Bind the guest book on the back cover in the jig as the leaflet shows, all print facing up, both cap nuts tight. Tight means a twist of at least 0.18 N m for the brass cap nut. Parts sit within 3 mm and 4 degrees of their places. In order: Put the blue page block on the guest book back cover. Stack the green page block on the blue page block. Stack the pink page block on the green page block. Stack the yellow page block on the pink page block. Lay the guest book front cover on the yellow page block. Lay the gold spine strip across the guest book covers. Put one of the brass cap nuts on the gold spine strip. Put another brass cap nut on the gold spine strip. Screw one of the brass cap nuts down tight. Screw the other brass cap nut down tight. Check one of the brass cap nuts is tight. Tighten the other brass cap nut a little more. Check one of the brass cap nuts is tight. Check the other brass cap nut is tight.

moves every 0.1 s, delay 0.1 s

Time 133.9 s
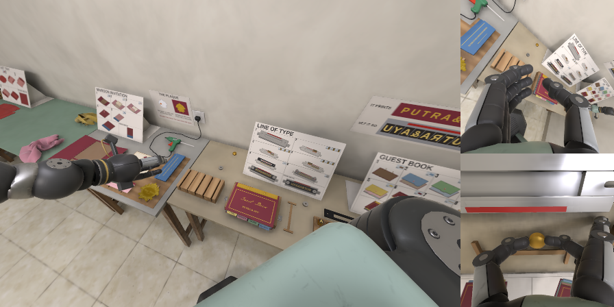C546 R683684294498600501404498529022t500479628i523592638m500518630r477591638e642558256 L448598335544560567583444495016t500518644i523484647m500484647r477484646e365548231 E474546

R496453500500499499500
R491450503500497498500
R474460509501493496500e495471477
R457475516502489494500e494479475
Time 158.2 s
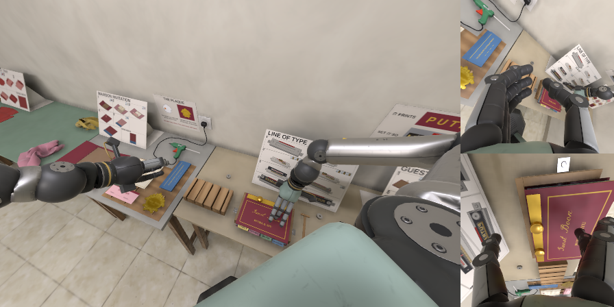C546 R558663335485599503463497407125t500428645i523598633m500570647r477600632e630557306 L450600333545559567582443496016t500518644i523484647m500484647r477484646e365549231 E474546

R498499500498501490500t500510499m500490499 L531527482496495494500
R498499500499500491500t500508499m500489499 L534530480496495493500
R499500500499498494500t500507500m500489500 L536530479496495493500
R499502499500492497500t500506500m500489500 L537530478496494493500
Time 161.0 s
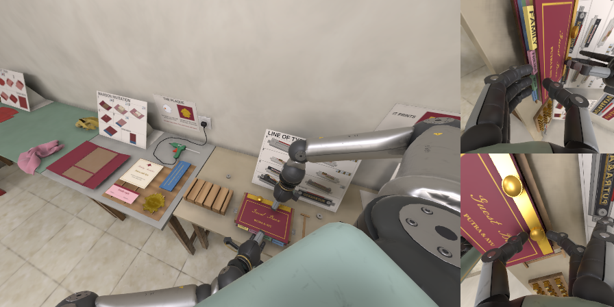C546 R557668335499600500565500576030t500476645i523598633m500523646r477599632e620560319 L533672302549558565535418546016t500518644i523484646m500484647r477484646e419626246 E474546

hold
hold
R500499499
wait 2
R499499500t500503500m500497500
R499499500499501499500t500504500m500496500
R499499500t500504500m500496500
R499499500500503500500t500501500m500499500
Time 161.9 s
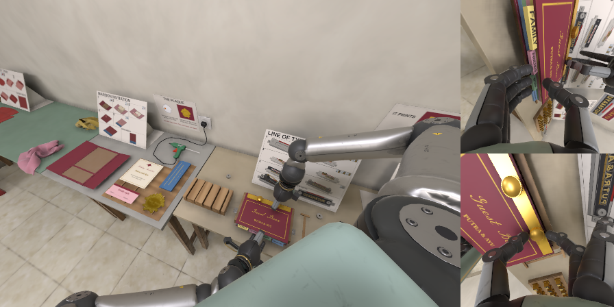C546 R557668335500600500565500576026t500477645i523598633m500521646r477599632e619560319 L533672302549558565535418546016t500518644i523484646m500484647r477484646e419626246 E474546

R499499499500510500500t500510497i500503497m500485495r500502498
R499500499500518500500t500519492i500500499m500472487r500499501 L500499500
R499500499500532500500t500516494i500496503m500477490r500495504 Li500500501
R499499499501546500500t500514495i500495503m500479491r500494505
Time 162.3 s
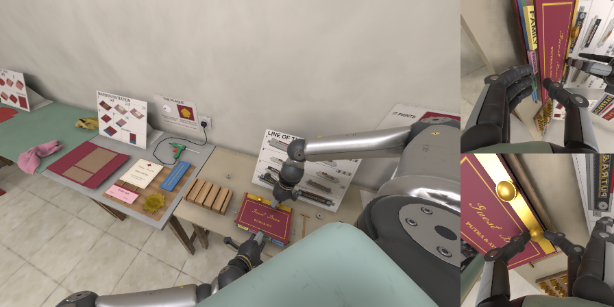C546 R557668335500600499576500565020t500480644i523596634m500518646r477598633e619560319 L533672302549558565535418546016t500518644i523484646m500484647r477484646e419626246 E474546

R500499499501552499500t500515495i500496503m500476490r500494505e499498502
R500499499500554500500t500517494m500473488r500495504 Li500501500
R499499499500554500500t500519492m500471486
R499500498500554500500t500519491i500501499m500469484r500497502 Li500501499
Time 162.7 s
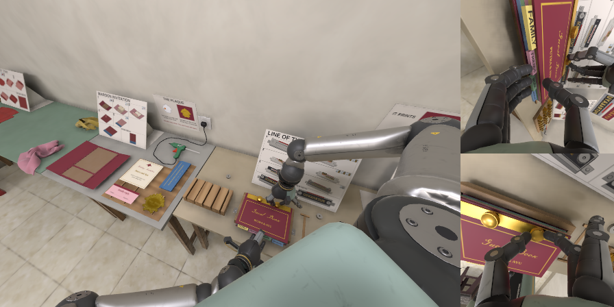C547 R557668335500600500599500486019t500482644i523589640m500518646r477591638e619561319 L533672302549558566534418546016t500518644i523483647m500484647r477484646e419626246 E474546

R499500498500552500500t500518492m500469485
R499500498500554499500t500516493m500471486 Li500501499
R499502499500553499500t500512496i500502499m500476490
R498503500500554500500t500509497m500480491e498501502
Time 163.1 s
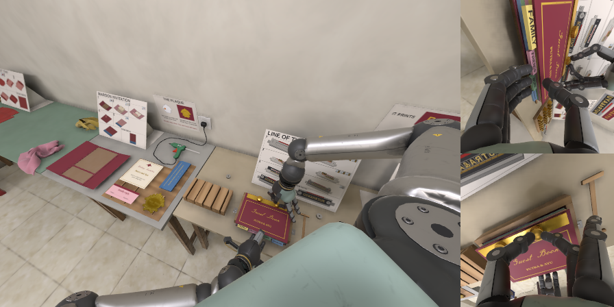C546 R557667335500600500567500425008t500487641i523586642m500513644r477587641e619561319 L533672302549558566535418546016t500518644i523483647m500484647r477484646e419626246 E474546

R499503500501553500500t500507498m500482493
R499503500501553500500t500505499m500485494 Li500502499
R499503500500553500500t500503499m500487495
R499503500500554500500t500502500m500490496
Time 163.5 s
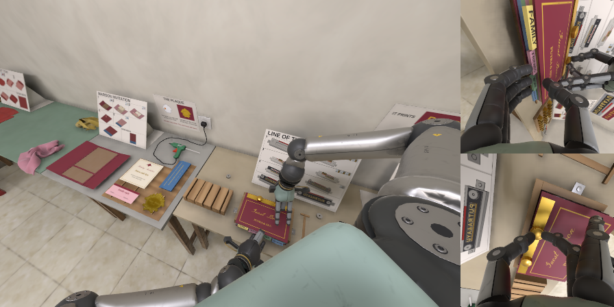C546 R557667335500600500482500402009t500488642i523588641m500514645r477587642e620561319 L533672302549558566534418546016t500518644i523484647m500484647r477484646e419626246 E474546

R499503500501553500500t500501500m500492497
R499503500501553500500t500499501m500493498e498499502
R499503500500553500500m500494498
R499503501500550500500
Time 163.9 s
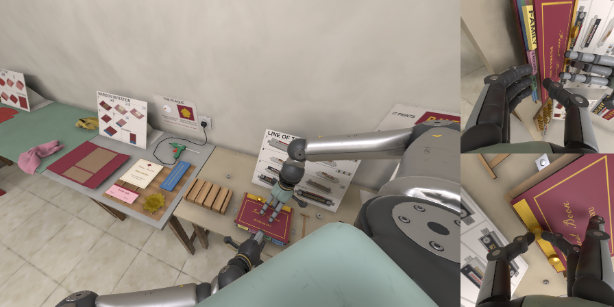C546 R557667335500600500422500437009t500487642i523588641m500514645r477587641e620561319 L533672302549558565534418546016t500518644i523483647m500484647r477484646e419626246 E474546

R500503500500530500500t500499501
R500503500500511500500
Rm500494498 Li500503499
Rt500501500m500493498
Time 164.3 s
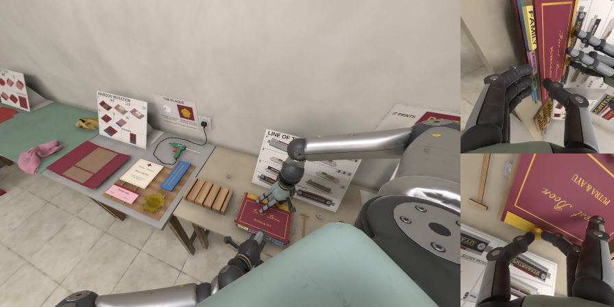C546 R557667336500600499402500481010t500487642i523588641m500514644r477587641e620561319 L533672302549558565534418546016t500518644i523483647m500484647r477484646e419626246 E474546

R500499499500500500500
hold
Li500503500
hold
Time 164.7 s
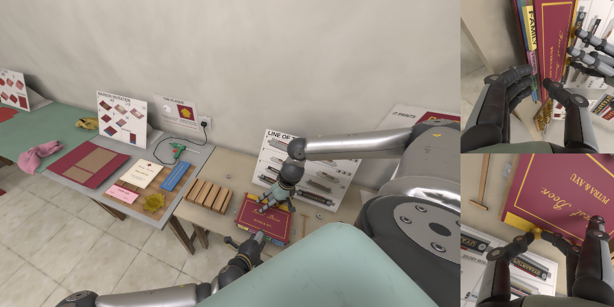C546 R557667335500600499402500482009t500486642i523588641m500513645r477587641e620561319 L533672302549558565534418546016t500518644i523484647m500484647r477484646e419626246 E474546

R500499499500500500500
hold
Li500503499
hold
R500499499
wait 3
Li500503498
R500501499500498500500t500501500i500502499m500495498r500503498
R500503499501494500500t500496501i500504497m500500499r500508494
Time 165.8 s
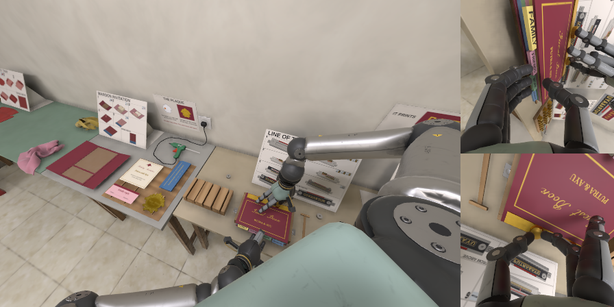C547 R557667335500600499402500481009t500486642i523588641m500513645r477587641e620561319 L533672302549558565534418546016t500518644i523484647m500484647r477484646e419626246 E474546

R501505499501482500500t500492502i500511492m500506501r500514489
R501504499500463500500t500490502i500509493m500509502
R501504499500450500500t500489503i500508494m500510503
R500503499500445500500t500489503i500507494m500509502
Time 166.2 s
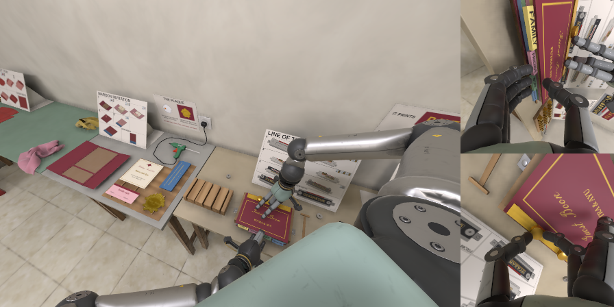C546 R557667336500600500416500445020t500481643i523597634m500519646r477595636e620561319 L533672302549558565534418546016t500518644i523484646m500484647r477484646e420626246 E474546

R499500499500444500500t500493502m500505501r500506495
R499499499500446500500t500499500i500503497m500501500r500506495
R499499498500446500500m500498500r500506494e497497503 Li500504499
R499499498500446500500t500502500r500503497
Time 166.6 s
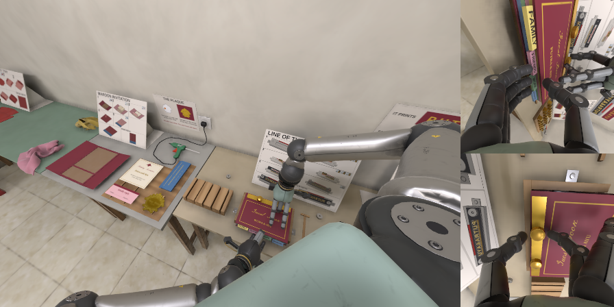C547 R557668335500600499495499400032t500474645i523602630m500524647r477601631e619561319 L533672302549558565534418546016t500518644i523484646m500484647r477484646e419626246 E474546

R499499499500445500500t500502500r500502498
R500499499500444500500r500504497
R500499499500445500500
R500499498500445500500r500502498
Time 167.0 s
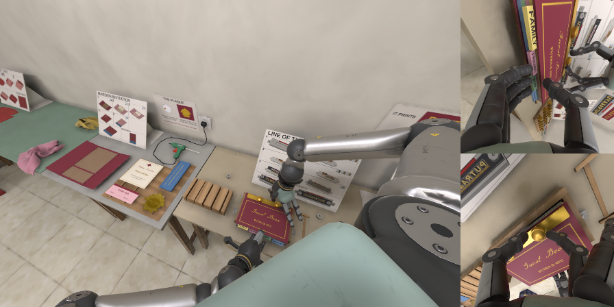C547 R557668335500600500563500423029t500476645i523603629m500522647r477602630e619561319 L533672302549558565534418546016t500518644i523484646m500484647r477484646e419626246 E474546

R500499499500445500500
R499499499500446500500e499497502
R499499499500446500500
R499499499500446500500
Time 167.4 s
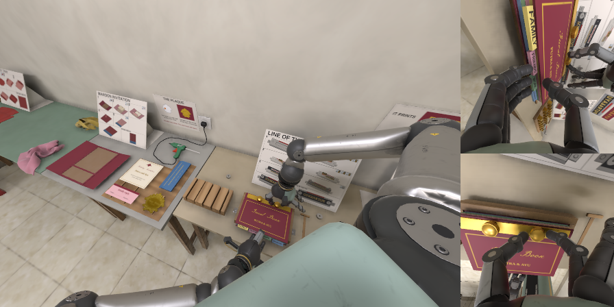C547 R557668335500600500600500496029t500476645i523603629m500522647r477603629e619561319 L533672302549558565534418546016t500518644i523484647m500484647r477484646e419626246 E474546

R500499498500446500500
R500499498500445500500
R500499498500457500500
R500499499500478500500
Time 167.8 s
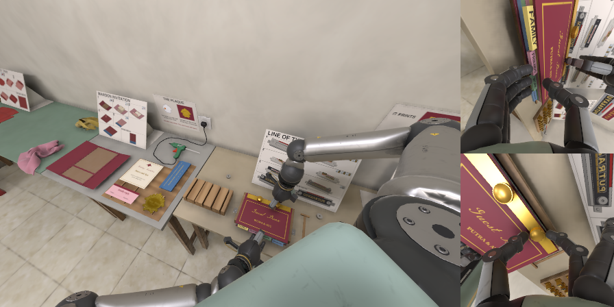C547 R557668335500600500572500569029t500476645i523603629m500522647r477603629e619561319 L533672302549558565534418546016t500518644i523484646m500484647r477484646e419626246 E474546

R500499499500494500500
hold
R499499499 Li500504499
Rt500503500m500497500 L500499499
R499498499500501501500t500502499m500496499 L500499500
Rt500511497i500497503m500484495r500497503 Li500504499
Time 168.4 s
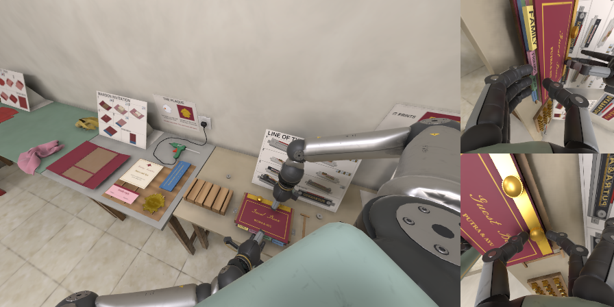C547 R557668335500600500564500577028t500477645i523603629m500522647r477603629e619561319 L533672302549558565534418546016t500518644i523484647m500484647r477484646e419626246 E474546

R500499498500502500500t500502500i500500501m500498500r500499500
R500499498500506500500t500504499m500494498
R499499498500512500500t500513495i500498502m500479491r500498502
R499499498500523500500t500522490i500494505m500466482r500497503
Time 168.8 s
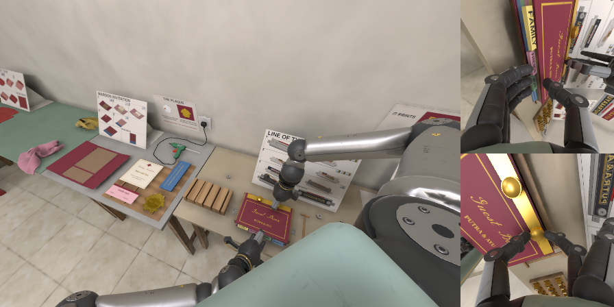C547 R557668335500600500569501572021t500480644i523602630m500519646r477599632e620561319 L533672302549558565534418546016t500518644i523484647m500484647r477484646e419626246 E474546

R500499498500539500500i500492506m500466482r500495504e498497502
R500500498500550500500t500518492i500492506m500468484r500493505
R499502498500553500500t500512495i500494505m500475488r500494505
R499502498500554500500t500510496i500493504m500479490r500494504
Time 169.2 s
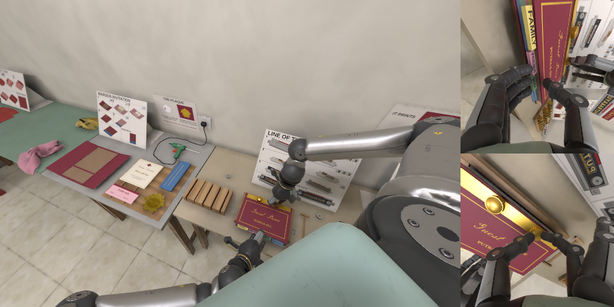C546 R557667336500600500595500530009t500487641i523594636m500513644r477594636e620560319 L533672302549558565534418546016t500518644i523484647m500484647r477484646e419626246 E474546

R498502498499554500500t500507497i500493504m500482492r500494504
R498502498499553500500t500506498i500494503m500484493
R498502498500553500500t500504499i500493504m500486495r500496502
R498502499500554500500t500503499i500493504m500487495
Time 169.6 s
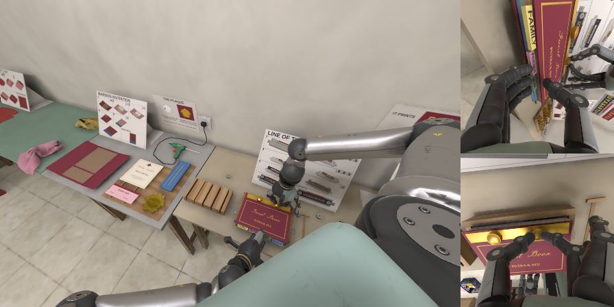C546 R557667335500600500587500451009t500487641i523586641m500514644r477588641e620561319 L533672302549558565534418546016t500518644i523484647m500484647r477484646e419626246 E474546

R498502499500553500500t500502500i500494503m500489496r500497501
R498502499500554500500m500490496r500496502e499499502
R498502499501554500500t500501500i500498501m500491497r500495502
R498502500501553500500i500498501r500495502
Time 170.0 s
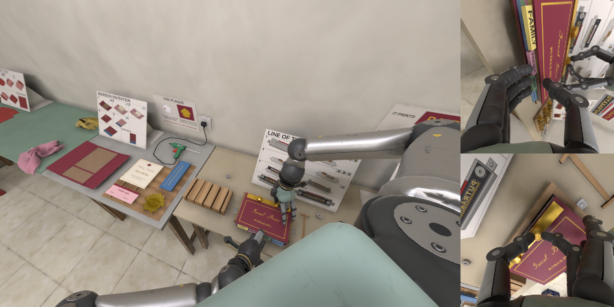C546 R557667335500600499524499403009t500487642i523579645m500514645r477584642e620561319 L533672303549558566534418546016t500518644i523484647m500484647r477484646e419626246 E474546

R498502500500554501500m500492497r500496502
R498502500500554501500t500500501i500499500
R498502501500554500500
R499502501500555500500
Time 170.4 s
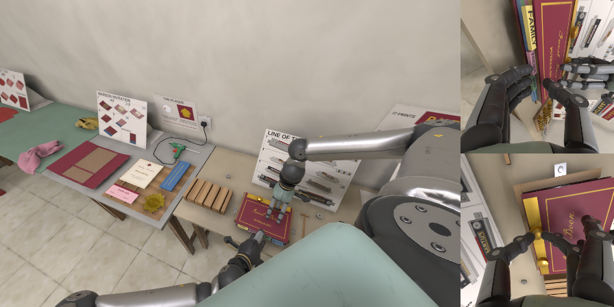C546 R557667335500600499446499416009t500487642i523578645m500514645r477579645e620561319 L533672303549558565534418546016t500518644i523484647m500484647r477484646e419626246 E474546

R499502501501554500500m500493498r500499500e500498501
R500502500501543500500t500499500m500494498 Li500505498
R500503500500523500500t500499501m500495499
R500503500t500499501m500496499
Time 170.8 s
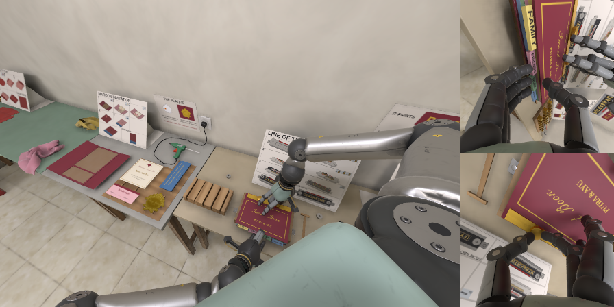C546 R557667335500600500403500475010t500486642i523577645m500514645r477577645e620561319 L533672303549558565534418546016t500518644i523484647m500484647r477484646e420626246 E474546

Rm500495498
Rm500494498
R500499499
hold
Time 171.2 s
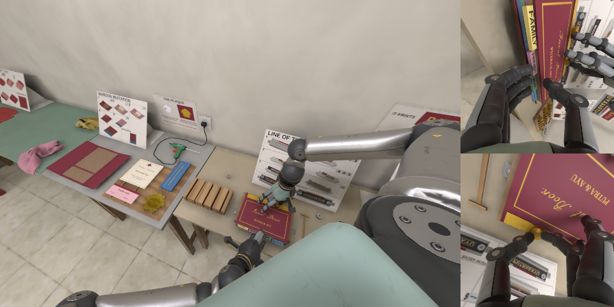C546 R557667335500600500402500481010t500486642i523578645m500513645r477577645e620561319 L533672303549558565534418546016t500518644i523484646m500484647r477484646e420626246 E474546

Li500504498
hold
R500499499
Li500503499
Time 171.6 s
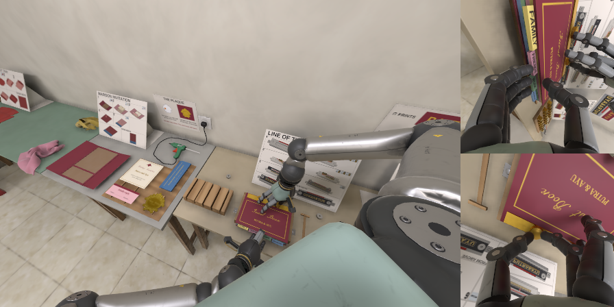C547 R557667335500600500402499481010t500485643i523578645m500513645r477577645e620561318 L533672302549558565534418546016t500518644i523484646m500484647r477484646e420626246 E474546

hold
Rt500501499
R500499499
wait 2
Li500503499
Rm500495498
R500501499500497500500t500499501i500505498m500497499r500505498 Li500503500
R501504500500492500500t500495502i500513493m500503501r500513493
R501504500500476500500t500491503i500521487m500508502r500521487
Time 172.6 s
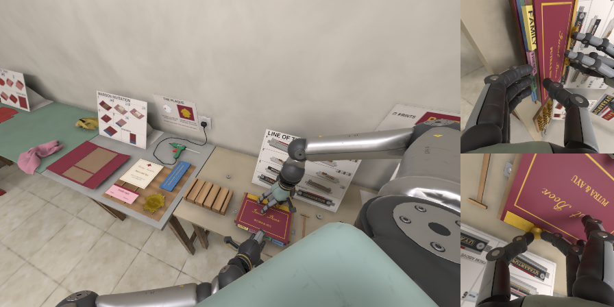C546 R557667335499600499403499477010t500486642i523580644m500513644r477580644e620561318 L533672302549558565534418546016t500518644i523484647m500484647r477484646e420626246 E474546

R501503499500457500500t500491502m500510502 Li500504499
R500503499500447500500t500489502i500512491m500510502r500512491
R499501499501445500500t500492501i500507494m500507501r500507494
R499499499501444500500m500502501r500505496
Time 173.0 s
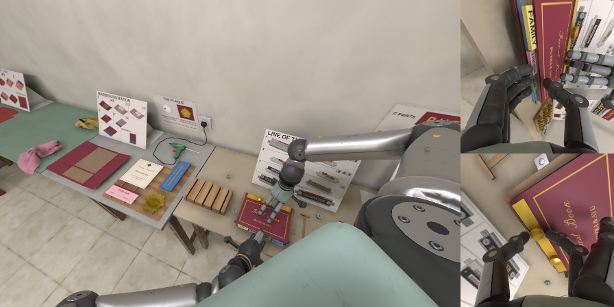C547 R557668335500600499436499423028t500477645i523599632m500522646r477599632e620562318 L533672302549558565534418546016t500518644i523484647m500484647r477484646e419626246 E474546

R499499498500446500500t500500501m500499500
R500499498500447500500t500502500e499496502
R500499499500445500500
R499499500500445500500
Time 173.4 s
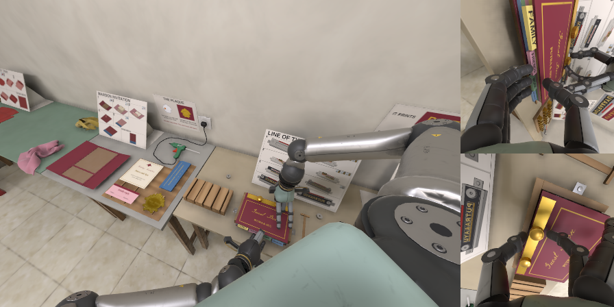C547 R557668335500600500513500401030t500475645i523602629m500523647r477603629e620561319 L533672302549558565534418546016t500518644i523484647m500484647r477484646e419626246 E474546

R499499499500445500500 Li500504498
R500499499501445500500
R500499498500446500500
R500499498500445500500
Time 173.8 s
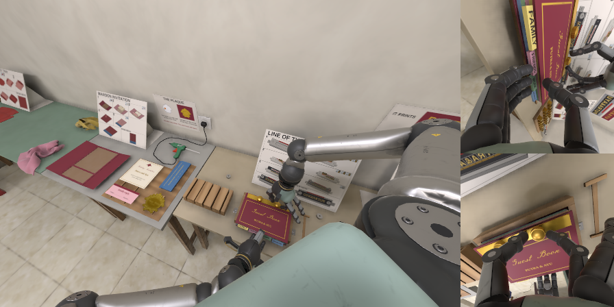C547 R557668335500600500582500443029t500476645i523602629m500523647r477603629e619561319 L533672302549558565534418546016t500518644i523484647m500484647r477484646e419626246 E474546

R499499499500445500500
R499499499500446500500e499498502
R499499499500445501500 Li500503499
R500499499500446501500
